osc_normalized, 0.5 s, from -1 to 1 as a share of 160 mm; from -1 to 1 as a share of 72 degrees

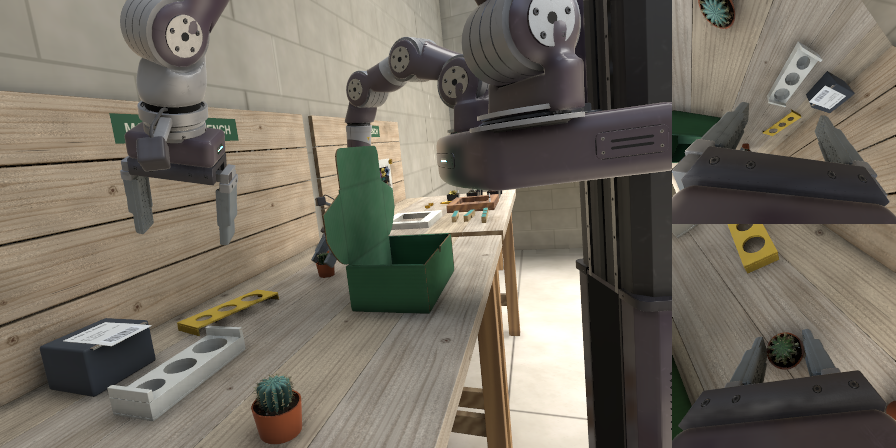R 451 -327 44, 48 49 -73, 71 -70 -1, 51. L 487 274 246, 27 -35 -90, 96 10 26, 94. Base. Camera 214 764 301, 17 -97 -15, -98 -15 -13

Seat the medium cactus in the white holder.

[0.006, 0.006, 0.124, 0.000, 0.000, 0.000, -0.02, 0.000, 0.000, 0.000, 0.000, 0.000, 0.000, -1.00, 0.000, 0.000, 0.000]
